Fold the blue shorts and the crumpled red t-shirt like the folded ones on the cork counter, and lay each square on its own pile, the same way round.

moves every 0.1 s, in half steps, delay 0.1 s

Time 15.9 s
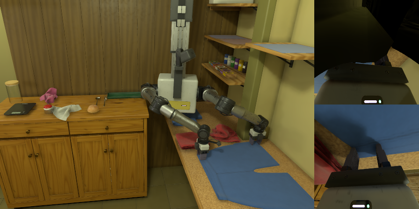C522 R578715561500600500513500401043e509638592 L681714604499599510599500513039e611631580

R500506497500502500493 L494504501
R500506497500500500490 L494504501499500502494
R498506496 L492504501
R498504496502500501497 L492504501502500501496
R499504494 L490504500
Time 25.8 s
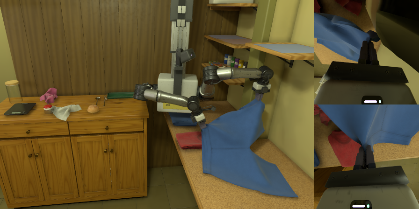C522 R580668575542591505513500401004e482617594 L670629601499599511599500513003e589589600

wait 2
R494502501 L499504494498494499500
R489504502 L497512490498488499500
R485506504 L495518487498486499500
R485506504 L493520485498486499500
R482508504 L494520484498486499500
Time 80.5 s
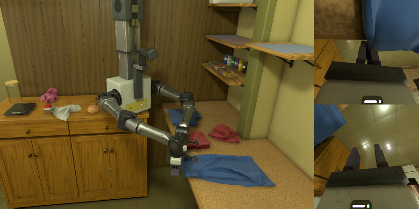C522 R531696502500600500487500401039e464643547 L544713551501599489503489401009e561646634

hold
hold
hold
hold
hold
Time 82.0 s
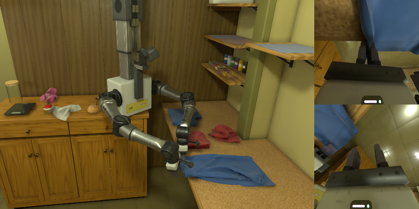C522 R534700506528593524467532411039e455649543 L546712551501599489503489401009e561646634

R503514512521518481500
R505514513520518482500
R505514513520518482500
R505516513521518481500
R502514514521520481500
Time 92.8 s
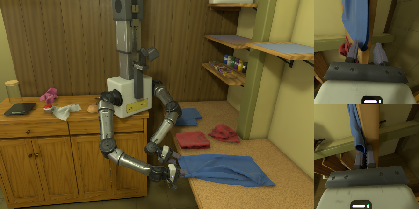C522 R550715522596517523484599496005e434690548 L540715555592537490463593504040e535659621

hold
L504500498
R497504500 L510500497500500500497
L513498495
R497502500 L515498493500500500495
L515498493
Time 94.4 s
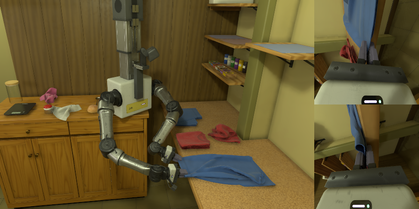C522 R550714522596517523483598496005e434690547 L545714553592537490463593504006e537658621

L497500500
hold
L498502499500502500490
hold
L499500502
L499500502
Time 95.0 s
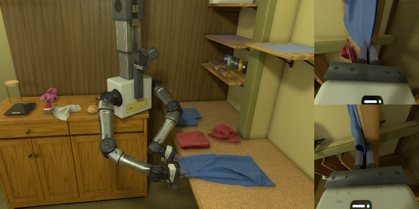C522 R550714522596517523483598496005e434690547 L545713553592537489463593505005e537658621

hold
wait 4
R500492500499500509500 L500492500499500504500
R502482501497500518500 L500484500498500506500
R503472500498500520500 L503476500498500506500
R503468500498500520500 L504472501500498507500
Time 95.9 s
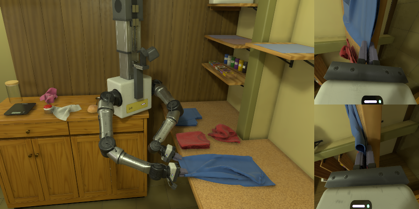C522 R550713522595524522477597495005e433686545 L545712553591540489461592504005e538657621

R502466501498498520500 L504468501500500507500
R503462500498500520500 L504466501498500506500
R503462500496500522500 L504464501498500506500
R504462501498500520500e506458492 L504464501500500507500e514468505
R504460501499500519500e515430489 L504462501500500510500
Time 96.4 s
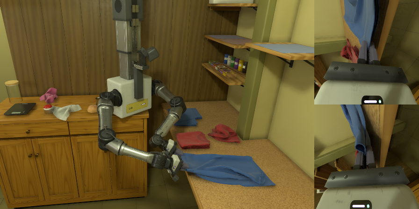C522 R551703522588542521459591493005e434668539 L546703553589545488455589503005e543650623

R504458501498500516500 L506460502499500512500
R507448497497500515500 L508456499498500513500
R507450500498500516500 L510452500499498514500
R510448503499500514500 L510448503499500514500
R512444501499500514500 L512446501498500513500
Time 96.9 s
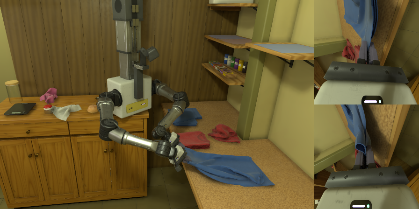C522 R552691522581555520446583491005e438651537 L548692553583555488445584502005e549642626

R512442501498498513500 L512444501498500513500
R512442501497498515500 L512444501498500513500e518462516
R512442501498500516500 L512442501498500513500
R512442501499500514500 L513442502499500514500
R512444501498500513500 L513444502499500514500
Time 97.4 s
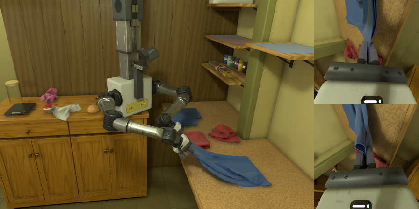C522 R556676522573565520435575490005e445637539 L551676553575564487435576501005e554632630

R510448503498500513500 L513446502498500513500
R510452503498500513500 L512452501498500513500
R510456500498500516500 L510454500498500513500
R509460501498500516500 L508458499498500513500
R507464500498500513500 L507466500499500514500
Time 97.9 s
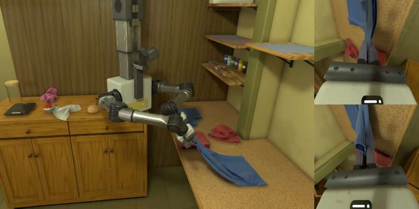C522 R559662523564575519426566489005e453627544 L554662554566573486426567500005e558626634

R504474501498500513500 L506474502499500514500
R503480500498500513500 L504480501498500513500
R502488501499500509500 L502488501499500509500
R500496500
L498500499
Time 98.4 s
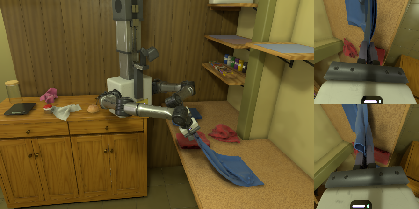C522 R560656523555581518419558487005e460622548 L556655554557580485419558499005e560624636

hold
hold
hold
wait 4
B500501500
B504506500
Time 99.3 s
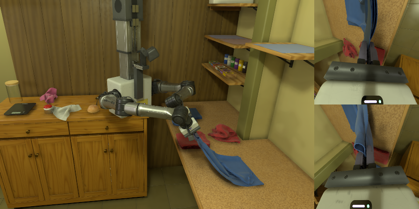C522 R560656523555582518419557488005e460622548 L556656554557580485419558499005e560624636

B512517500
B521529500
B528539500
B530543500
B528540500
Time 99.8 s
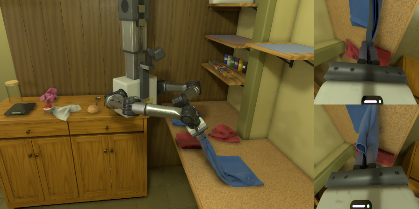C522 R573656525555581518419558488005e473622550 L569656556557580485419558499005e574624638

B523532499
B515520499
hold
hold
hold
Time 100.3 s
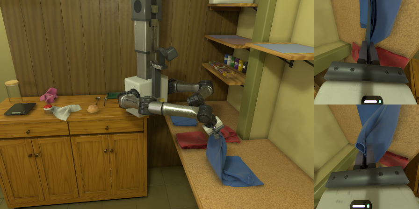C522 R592655527555581517419558488005e491622552 L588655558558580485419558499005e592624640

hold
hold
hold
hold
hold
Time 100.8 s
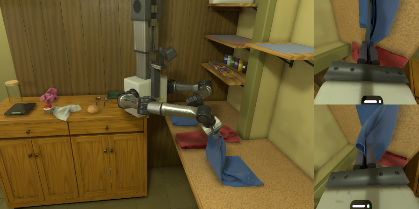C522 R591656527555582517419557488005e491622552 L586655558557580485419558499005e591624640

hold
hold
hold
hold
hold
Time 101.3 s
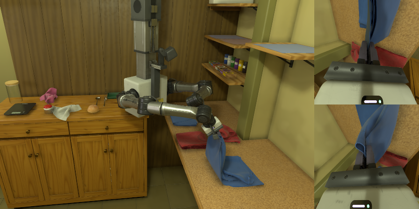C522 R591656527555582517419557488005e491622552 L586656558557580485418558499005e591624640

R500494500 L500494500
R500486500e500486500 L500486500e500486500
R500474500e500472500 L500474500e500474500
R501464498e500464500 L501464498e500464500
R500456500e500458500 L500456500e500458500
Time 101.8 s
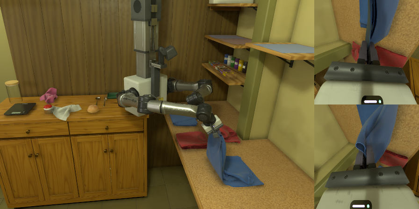C522 R590653527555581517419557488005e491619552 L586652558557580485419558499005e591621640

R500448500e502452501 L500448500e497452500
R500450500e502454501 L500450500e497454500
R500454500e502458501 L500456500e500458500
R500458500e500458500 L500460500e500460500
R500458500e500458500 L500458500e500458500
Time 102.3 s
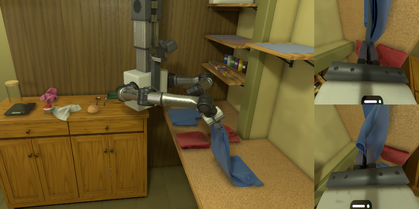C522 R591640527555582517419557488005e491608553 L586640558557580485419558499005e591609640

R500458500e500458500 L500458500e500458500
R500456500e500458500 L500456500e500458500
R498456499e500456500 L500456500e500458500
R498458499e500456500 L500460500e500458500
R500460500e500458500 L500460500e500460500
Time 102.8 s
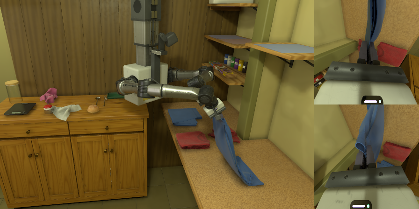C522 R591628527555582517419557488005e491596553 L586628558557580485419558499005e591598640

R500458500e500458500 L500458500e500460500
R500458500e500458500 L500458500e500458500
R500458500e500460500 L498460499e500460500
R500458500e500460500 L498460499e500460500
R500458500e500458500 L500458500e500458500
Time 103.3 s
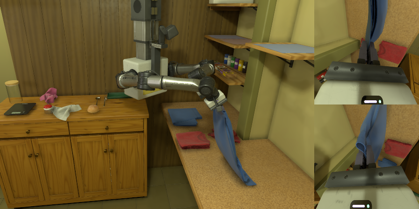C522 R591617527555582517419557488005e491585553 L586617558557580485419558499005e591586640

R498458499e500458500 L501460498e500458500
R500460500e500458500 L501460498e500460500
R500464500e500460500 L500464500e500462500
R500472500e498466499 L500472500e503466500
R500484500e498480499 L500486500e503480500
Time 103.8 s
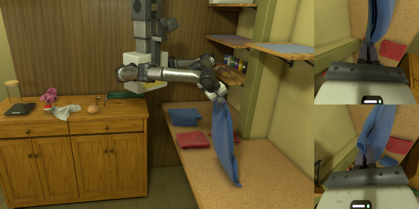C522 R591606527555582517419557488005e491574552 L586606558557580485418558499005e591575640

hold
hold
L500496500
hold
L500498500
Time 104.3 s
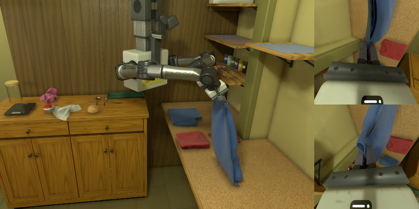C522 R591605527555582517419557488005e491571552 L586604558557580485418558499005e591573640

hold
hold
hold
hold
hold
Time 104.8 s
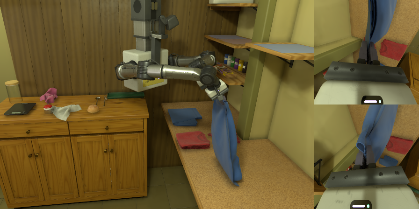C522 R591605527555582517419557488005e491571552 L586604558557580485419558499005e591573640

hold
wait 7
R490498497500500503500 L491500499500500503500
R478500496499500504500 L480500498498500506500
R472500495498500506500 L471502496498500506500
R468500497500500507500 L468502497500500507500
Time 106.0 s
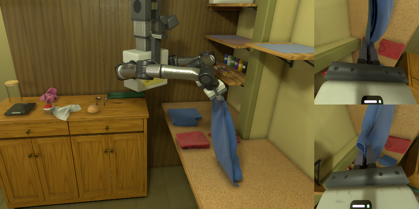C522 R588605526554583517418556487005e489571551 L583604557555582484417556499005e591573640

R464500496500500507500 L465502497500500507500
R462500495500500507500 L464502496500500507500
R462502495500500507500 L462504495500500507500
R462500495500500507500 L462504495500498507500
R462500495500500507500 L464502496500500507500
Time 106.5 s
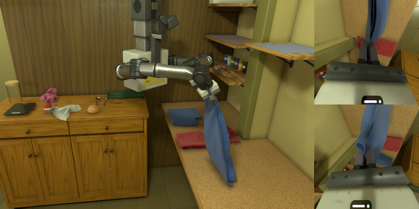C522 R578605525548586517415550487005e481568549 L574605556550585484414551498005e587574637

R465502494500500507500 L464504496500500507500
R466508495499498509500 L466508495500500507500
R466512495499498509500 L468514497499500509500
R466520495500500507500 L466522495499500509500
R464528496500500507500 L464530496499500509500
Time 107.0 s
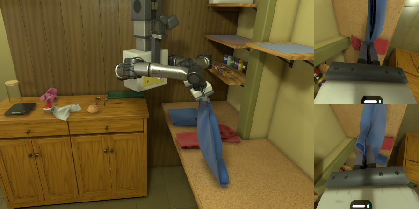C522 R568608524542589516411544486005e474567547 L564608555544588483410544498005e584576634

R462536495499500509500 L464536496499500509500
R464540496499500509500 L466540495499500509500e491518491
R466542495499500509500 L466544495500500507500
R466544495499500509500 L466546495500500507500
R468546497499500509500 L466546495499500509500
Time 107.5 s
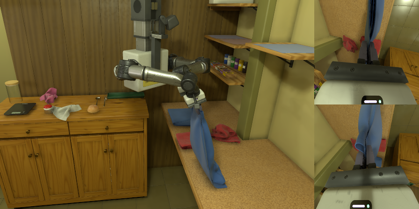C522 R559618523535592515408537486005e467569544 L555619554538591483408538497005e581582631

R469544495500500507500 L470544498499500509500
R474540496500500507500e487504498 L472540497499500509500
R477534498499500509500 L478534496499500509500
R482526497499500509500 L482526497499500509500
R485520497499500509500 L487520498500500507500
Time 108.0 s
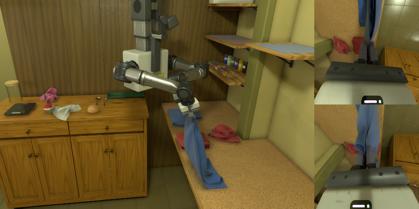C522 R551629522529595514406531486005e463571543 L547630553531593482405531497005e579590629

R491510499 L491510499499500504500
hold
hold
hold
hold
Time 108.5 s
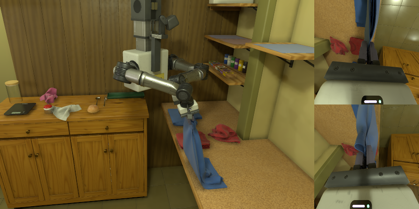C522 R550631522526596514405528486005e463572543 L546632553528594481404528497005e579592629

hold
hold
hold
hold
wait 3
R506486502501500496500 L508488503501500496500
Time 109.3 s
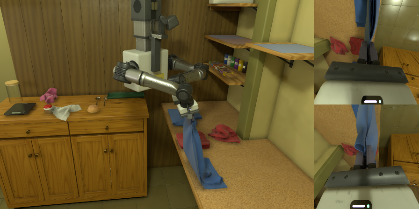C522 R550631522526596514405528486005e463572543 L546631553528594481404528497005e579592629

R514472505503500490500 L515474506501500488500
R519462508502500487500 L519462508502500487500
R520458510501500488500 L520456510502500487500
R523450512501500488500 L523452512501500488500
R526448511502500487500 L526452511501500488500
